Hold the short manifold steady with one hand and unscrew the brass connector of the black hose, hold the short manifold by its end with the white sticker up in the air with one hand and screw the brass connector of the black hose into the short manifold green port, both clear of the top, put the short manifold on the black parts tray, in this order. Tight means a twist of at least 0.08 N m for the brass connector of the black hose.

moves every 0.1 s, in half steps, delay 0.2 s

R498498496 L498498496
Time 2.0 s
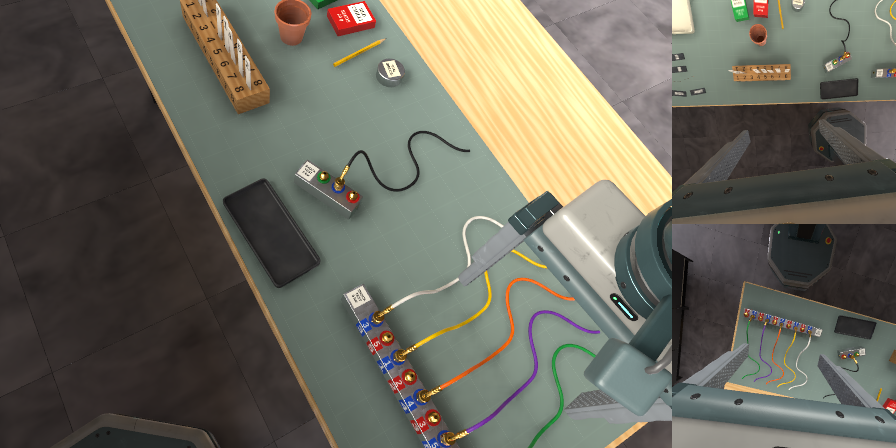C566 R555608270500600500441500581128e567555187 L453601372500600500559500419128e376537336

hold
L496498497
L491498500500498500500
R501498497 L485498501502496499500
L478498505501494497500
L470500507501492497500
L462502509499490498500e476510497
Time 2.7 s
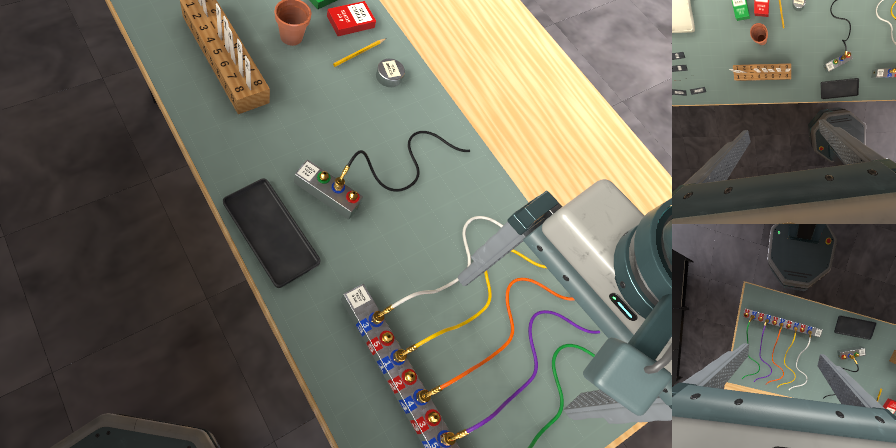C566 R556608271500600500441500581128e567555187 L451601373500600500560500420128e374538336

L456504511499488498500e470510496
L449506512499486498500e466514496
L445510512499486498500e460520497
L440514512499484498500e455524497
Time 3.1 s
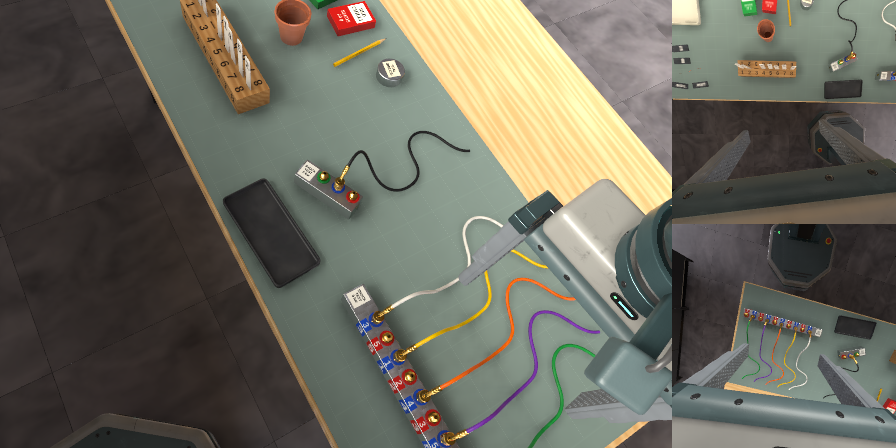C566 R556608271500600500441500581128e567555187 L446602375502600499564499423128e368540335

L436518512498484496500e452530496
L435522510495484496500e451536497
L434528509495482496500e449542498
L436534508494482497500e450546500
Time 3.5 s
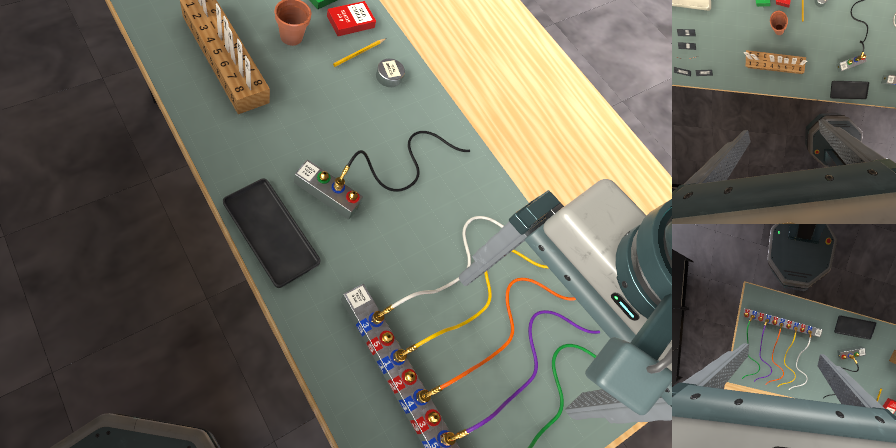C566 R556608271500600500441500581128e567555187 L436604377504600499571497429128e359545334

L438540504494482497500e450550500
L442546502493484495500e451556502
L447552499491484496500e454562503
L453558494490486494500
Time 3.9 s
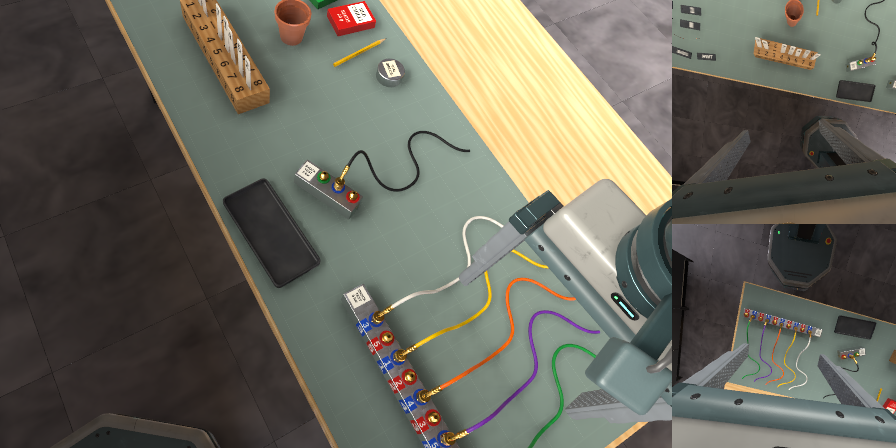C566 R556608271500600500441500581128e567555187 L426610379507600496577492437128e350553333

L463562491488486495500
L471566489488488495500e469576510
L482570485488490495500e478580514
L492572481488492495500e485586518
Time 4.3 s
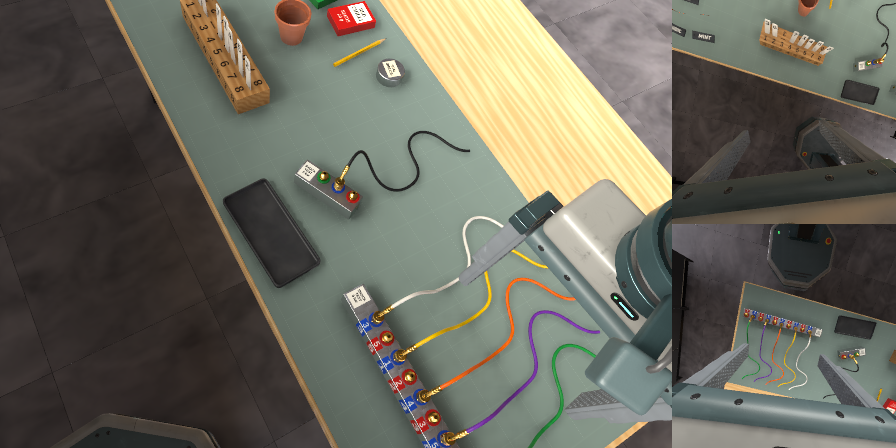C566 R556608271500600500441500581128e567555187 L419620378511599491582486444128e343565334

L504572477489494497500e494590522
L515572473489496497500e502590524
L528570471489500497500e510588526
L538566470489502497500e522588531
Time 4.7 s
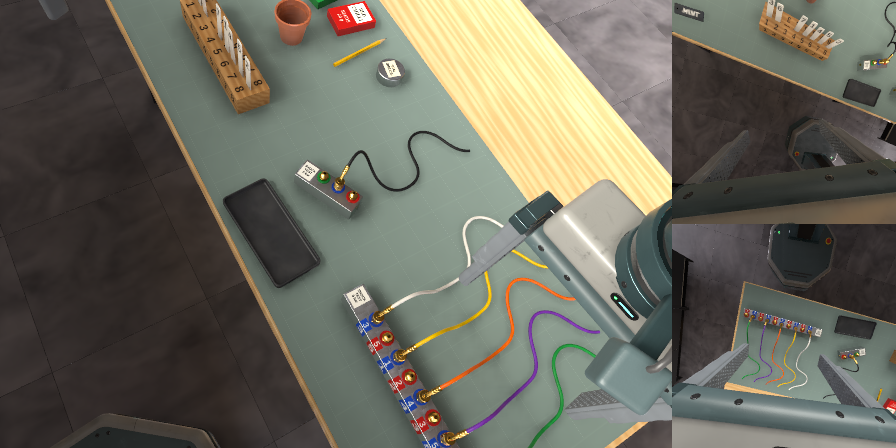C566 R556608271500600500441500581128e567555187 L418631376514598485584480449128e340578336

L548562467489504497500e531588536
L557556467492506498500e539584538
L565550465493508499500
L571544463496510500500
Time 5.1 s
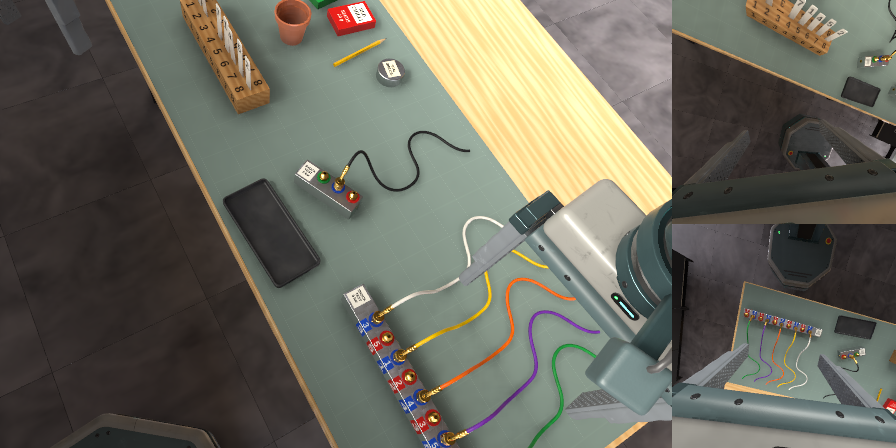C566 R556608271500600500441500581128e567555187 L425643371516596478583475450128e343591340

Re498500505 L576538463497512499500e561562537
L577530462498512501500e563550536
L582522462501514502500e570538537
L584514461504514503500e576534536
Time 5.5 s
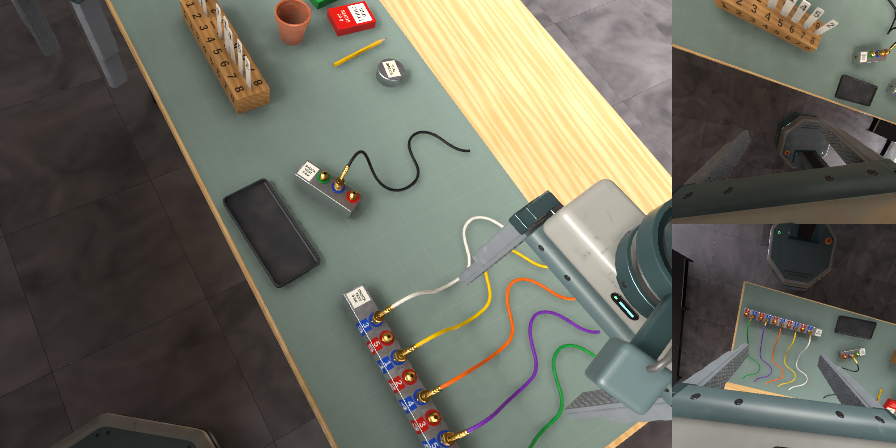C566 R556608271500600500441500581128e567555187 L435650367515596475580474446128e351601346

L583508464505516502500e578522535
L578502464506516503500e579514532
L577496465508516502500e580508529
R498498496 L571490468511514503500e576498527
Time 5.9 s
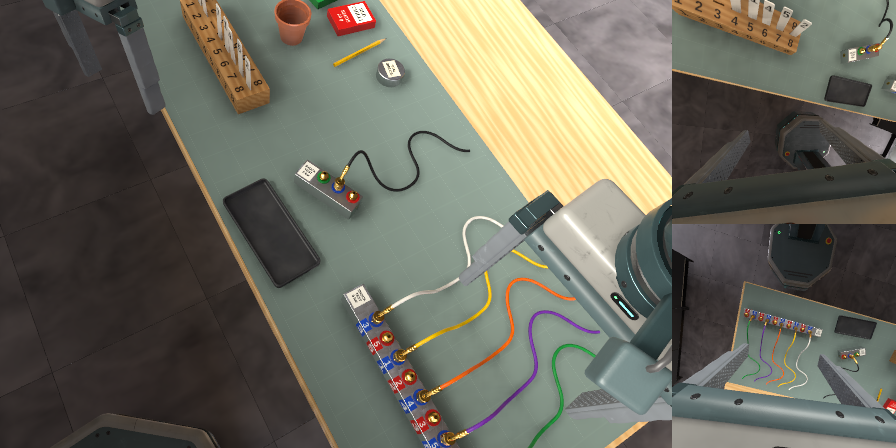C566 R556608271500600500441500581128e567555187 L448653361511596476576476440128e363605351

L568488470511514503500e577496524
L564484472514512504500e576488522
L561482474514512504500e572482520
L556480476514512504500e566480516
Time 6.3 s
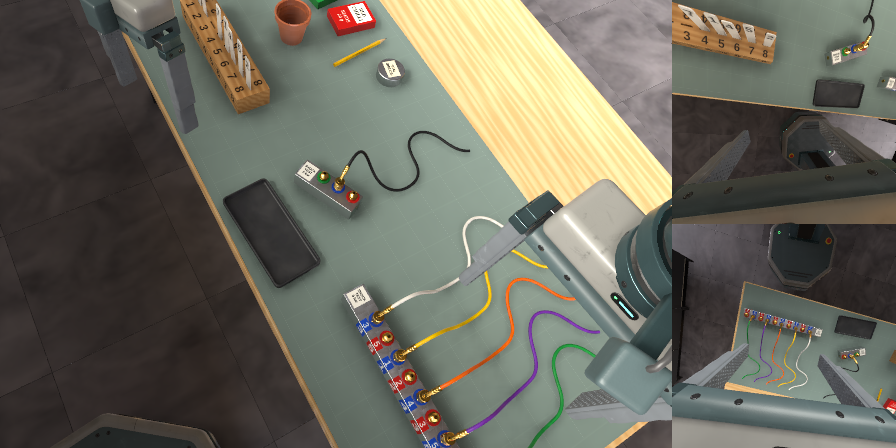C566 R556608270500600500441500581128e567555187 L460652356507598480571481432128e375605355

L549478478514512504500e562478514
L544476480514510504500e557474512
L541478482514508504500e551474511
L535478485513508502500e551476506
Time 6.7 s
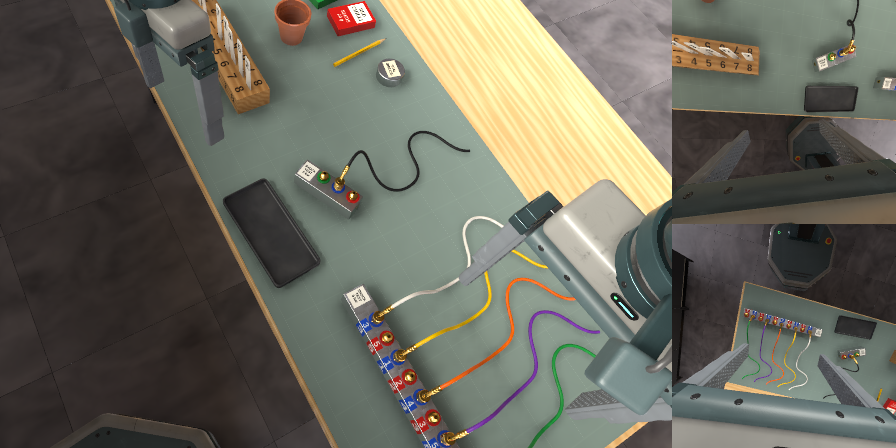C566 R556608270500600500441500581128e567554187 L469649353504599487567488427128e385601358

L532478487513508502500e543474504
L526480488513506502500e539476504
L521482488511506503500e531480503
L518484490510504501500e529484503
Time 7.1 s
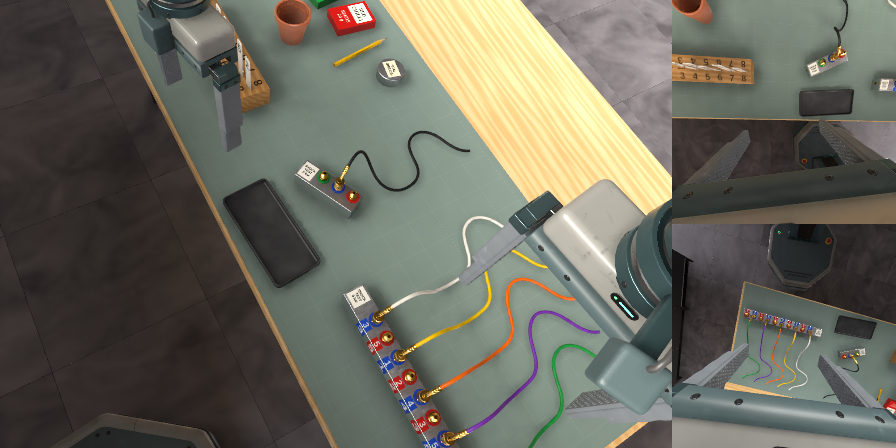C566 R556608270500600500441500581128e567555187 L475646351501600495563495423128e391597359

L514486492507504501500e523482501
L511488494505502502500
hold
hold
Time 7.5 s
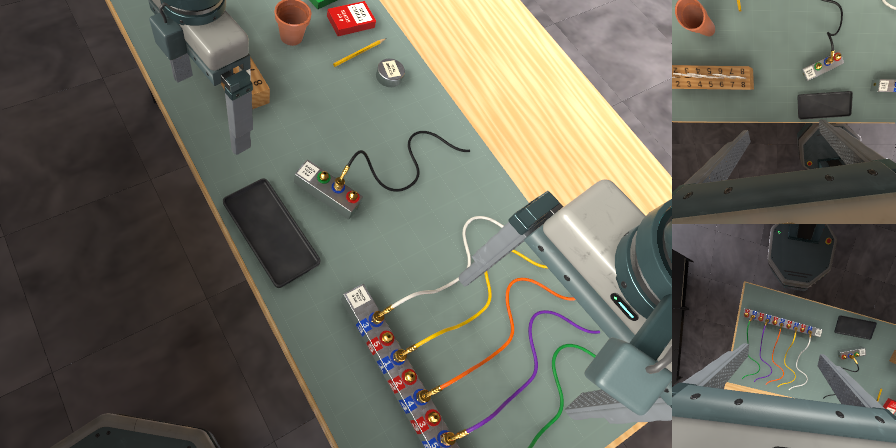C566 R556608270500600500441500581128e567555187 L477644350500600499562499421128e395594359

L501496497
hold
hold
hold
hold
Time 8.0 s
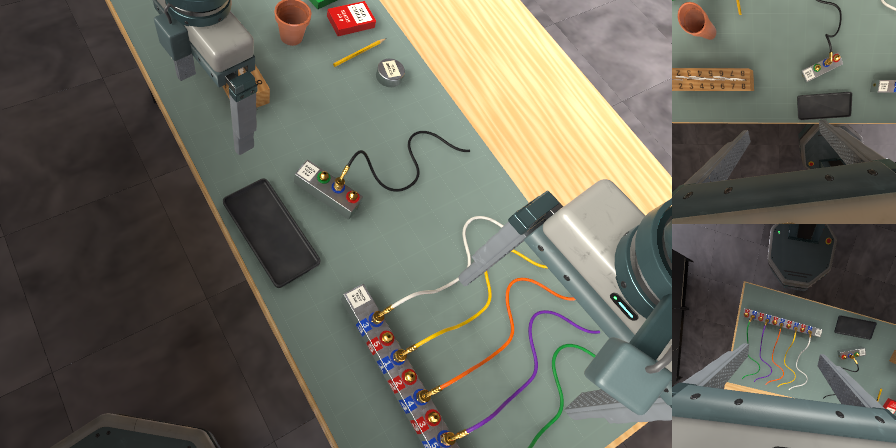C566 R556608270500600500441500581128e567555187 L478643350500600500562500421128e396593359

L500496496
L499494494
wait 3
R499500498502498499460 L504498495502500499460
R493508504504482495460 L526502493502500499460
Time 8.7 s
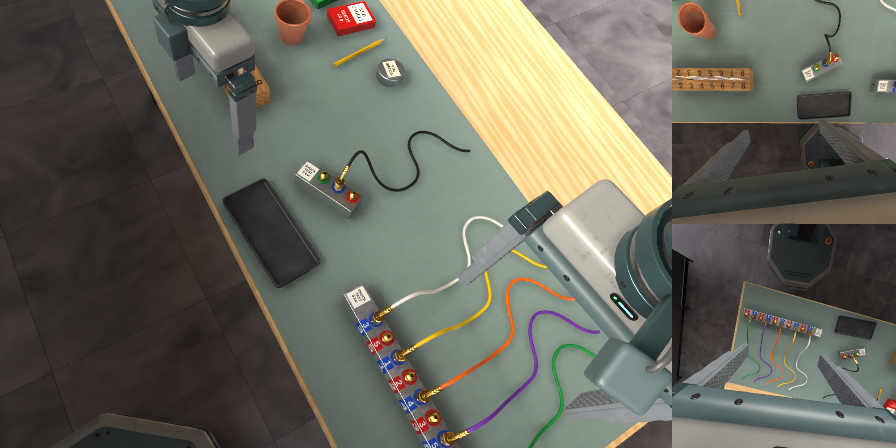C566 R556608270500600500441500581128e567555187 L478643350500600500562500421128e396593359

R486516512508464489460 L553508489500500500460
R476528522513442482470 L587514484500500500460
R469536531517426477500 L614520479500500500466
R463542536520414473500 L632522475
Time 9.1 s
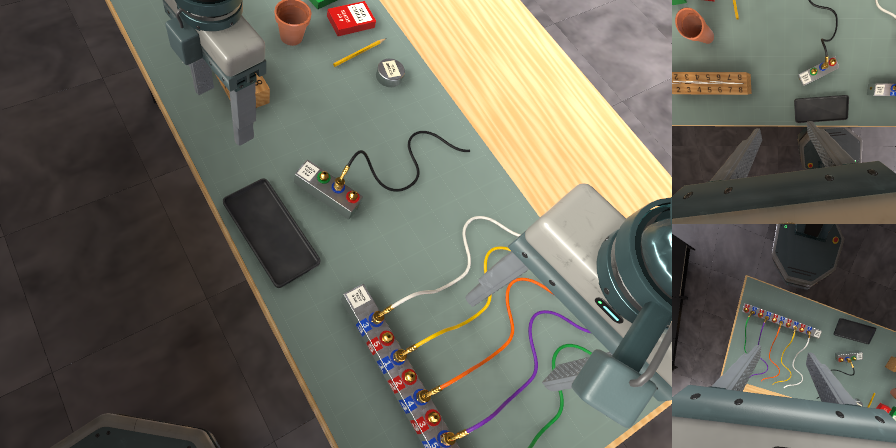C566 R553611273506600505426501567060e567556187 L487645348500600500562500421050e402593359

R459544538520406471500e514532497 L640524473
R458544539521404468500e513532500 L640526473
R456542540518404465500e511530503 L634532474
R456544540514406458500e508526510 L614538479
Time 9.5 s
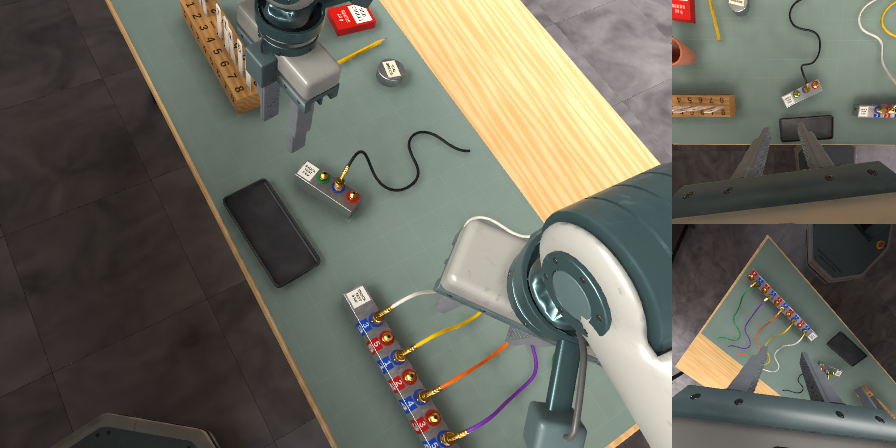C566 R548617279515597519405509529060e569560187 L506648345499600499562500421050e424595358

R457544542511408453500 L589546483
R454544541511410449500 L558548489
R454542541509412445500 L530544493
R454542541506412444500 L511534496
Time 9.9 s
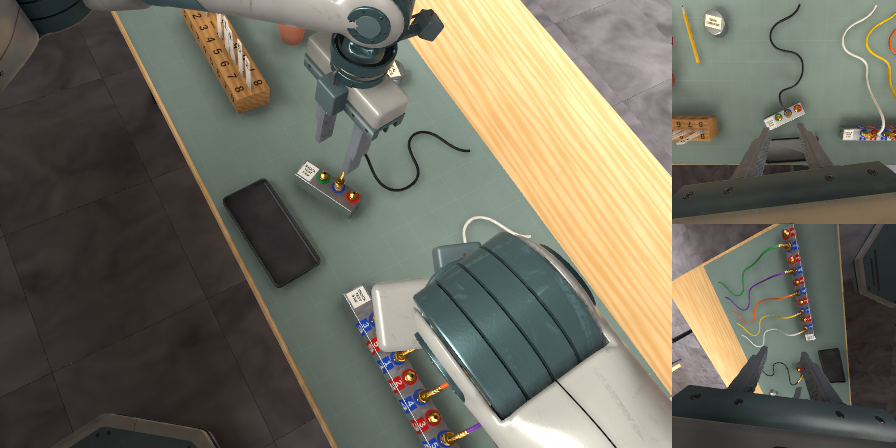C566 R541625286524590535407532480060e570564190 L522655343499600499562500421050e439598354

R454540541504414441500 L504520498
R456542540501418436500 L499510498
R453542539499422432500e479502553
R455542538497426428500
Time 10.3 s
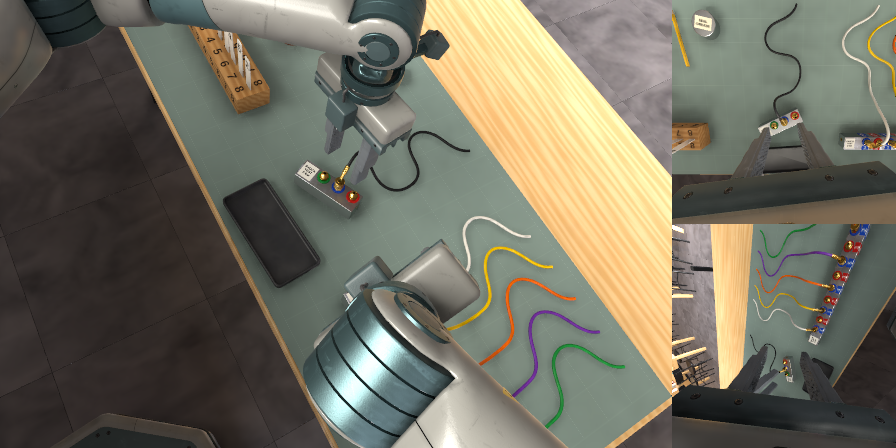C566 R534632293531580551441558444060e569567195 L524660343500600500562500421050e440600353

R453540539495430425500
R455540538495432421500
R455538538494434419500 L501498497
R455538538493438417500
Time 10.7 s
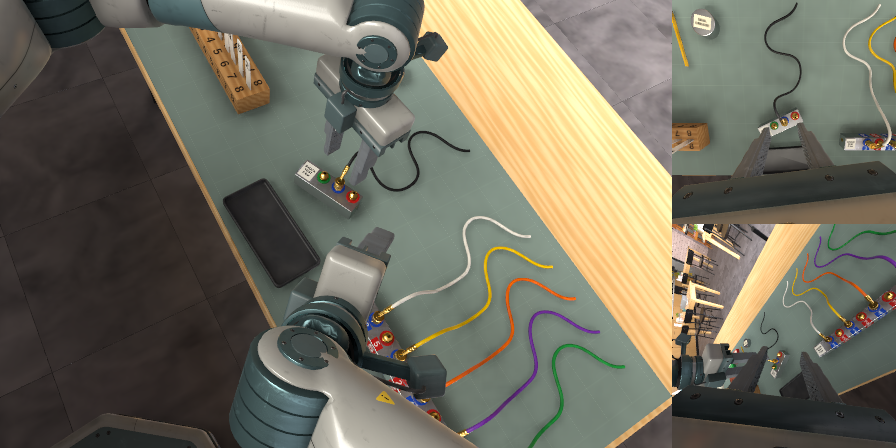C566 R527640300539565565502570429060e563566206 L524660343500600500562500421050e440600353

R454538537490444414500e426490598
R454538537488450411500e407490610
R454538537487454409500e396498614
R454536537486458407500e413532604
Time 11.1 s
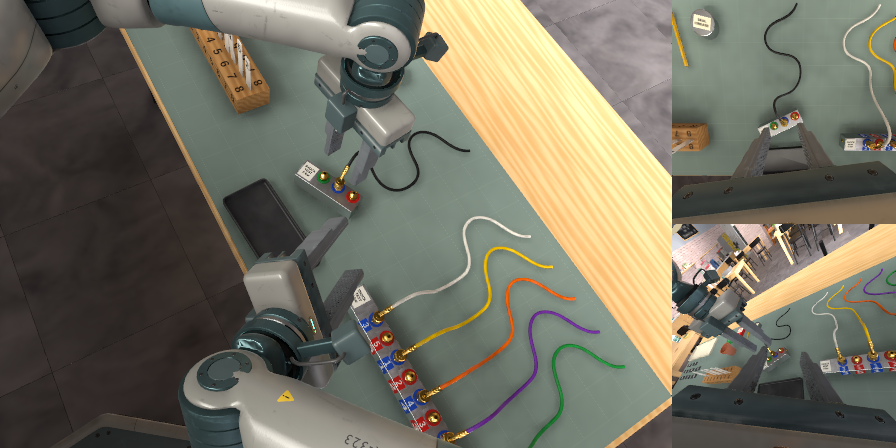C566 R519646307544549575554552434060e552564221 L524660343500600500562500421050e440600353

R456534533488460411500e437564585
R461530528489466422500e466584559
R469526522492472436500e484584538
R478516514497482456500e500568521 Le504496500
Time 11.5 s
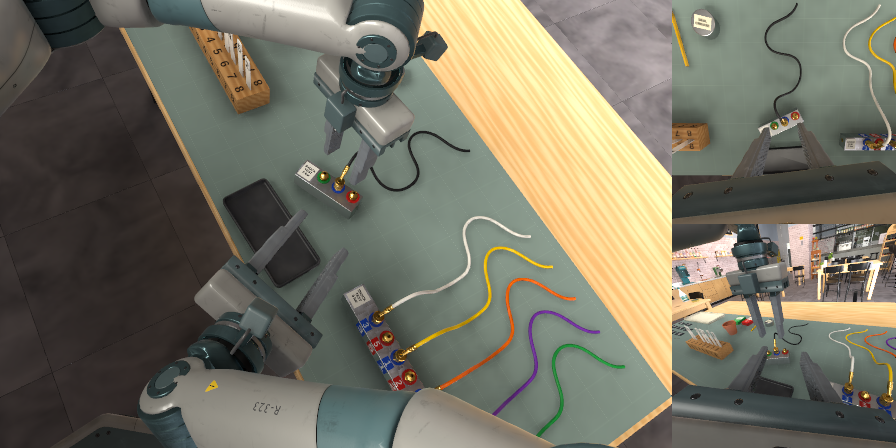C566 R513652312546534582582519446060e540571235 L524660343500600500562500421050e440600353

R485508506497490474500e507548508
R492502502
R495500498500498496500 L498498496
R499498498
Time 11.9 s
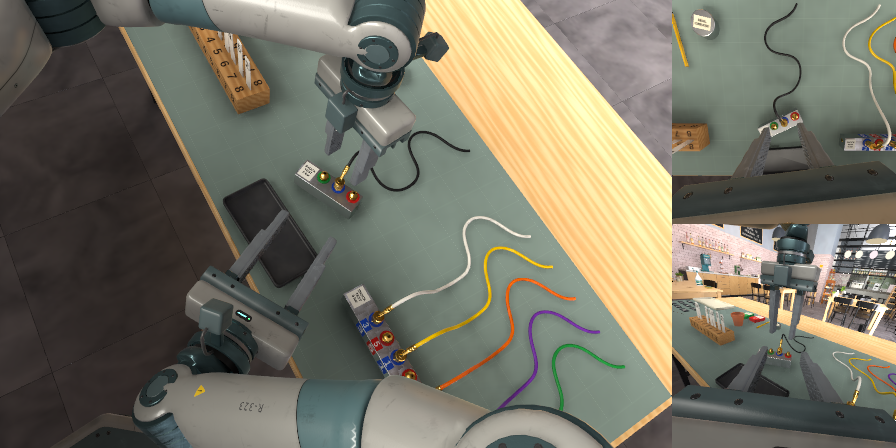C566 R510654314546526585588501452060e540580238 L524660343500600500562500421050e440600353

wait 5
R500496496
R499496494
hold
hold
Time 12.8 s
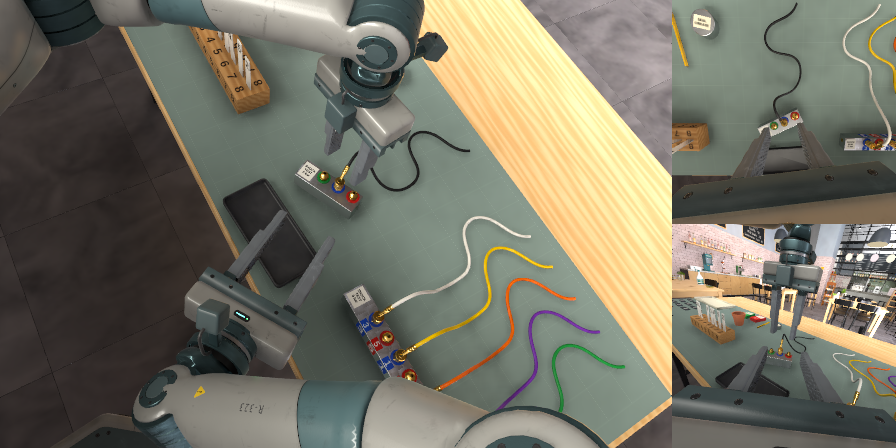C566 R510654314545526585588500453060e540580238 L524660343500600500562500421050e440600353

hold
L498512496500498500478
L500528496500496500500
L498546496500494500500
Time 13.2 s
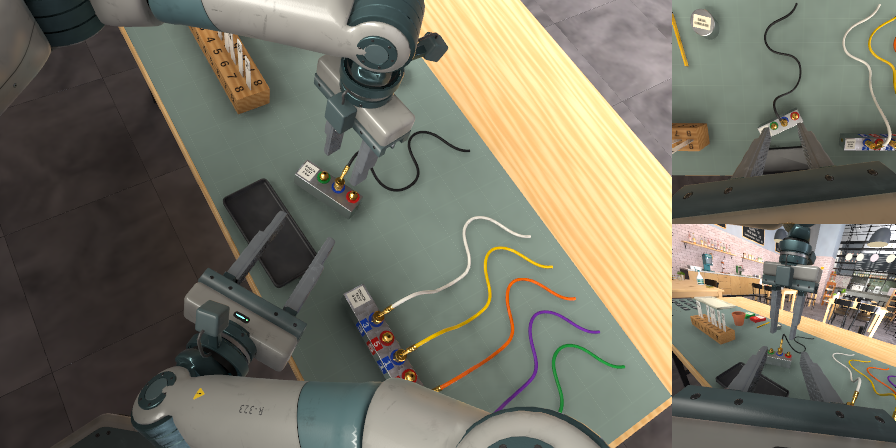C566 R510654314545526585588500453060e540580238 L524661343500600500562500421036e440600353

L498556496
L498554496
L500546496
L500532496
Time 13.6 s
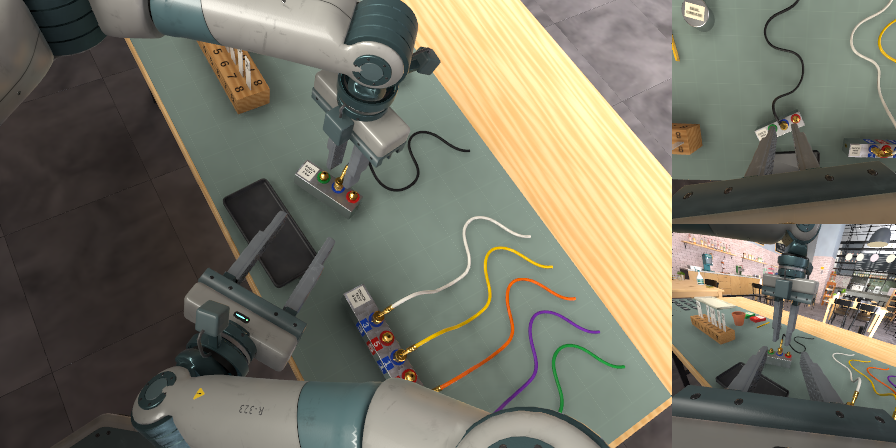C566 R510654314545526585588500453060e540580238 L524670342500600500564500423028e440604353

L501520497
hold
L499502498
hold
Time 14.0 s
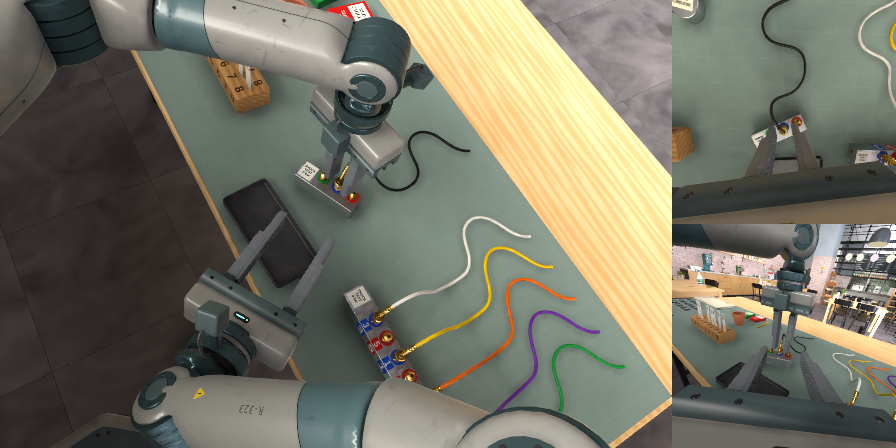C566 R510654314545526585588500453060e540580238 L524673342500600500564500423028e440607353

L498498496500500500472
hold
hold
hold
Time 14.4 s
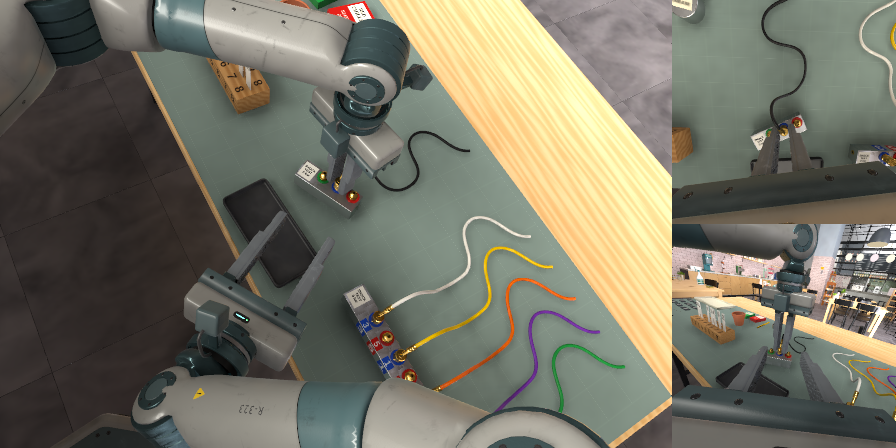C566 R510654314545526585588500453060e540580238 L524674342500600500564500423015e439607353

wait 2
L501486497500498500500
R499498498 L501476497500496500500
R500504500e509514495 L499462498502486499500
R502510504e515528494 L499456498502474499500e507476501
R506520506e526550488 L498454496500456500500
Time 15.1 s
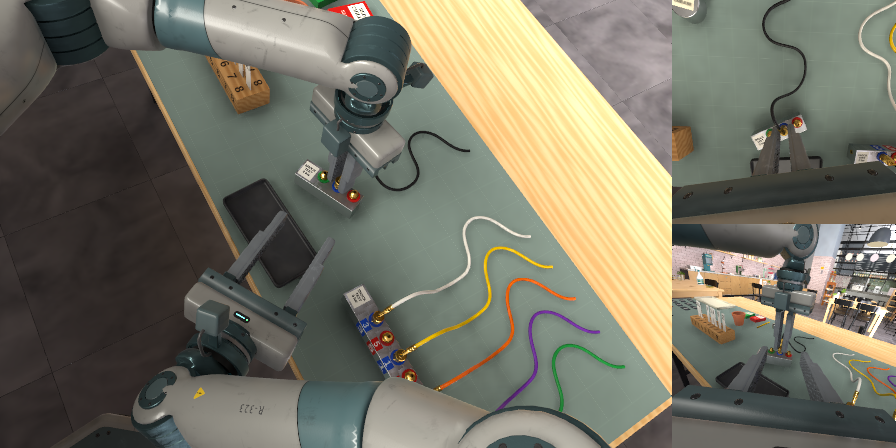C566 R510654314545526585588500453060e540580238 L524671342500600500566500425015e439606353

R508526510e529560486 L499458498500442500500
R508528510e528566485 L499462498500430500500
R507524508e525558484 L499466498501424502500
R505514504 L498468496500422500500
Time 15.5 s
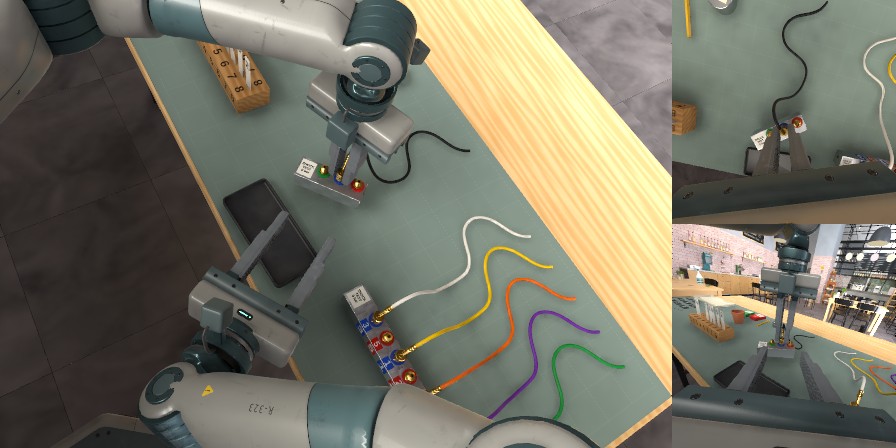C566 R512658316546526585588500453060e544589236 L524665342500600500587500451015e439602353

L500470496500420500500
L500470496500420500500
L498474496500420500500
L499478498500420500500e508490498
